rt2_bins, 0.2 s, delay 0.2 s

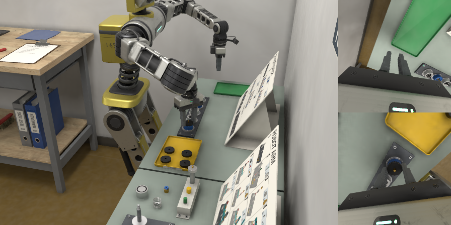R 265 -148 45, 0 0 -100, -74 -67 0, 39. L 339 331 102, 0 -1 -100, 21 -98 1, 20. Base. Camera 476 -1458 821, -19 85 -48, 98 21 -1

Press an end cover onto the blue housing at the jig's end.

0 128 128 130 128 128 128 255 128 128 128 128 128 128 208 128 128 128
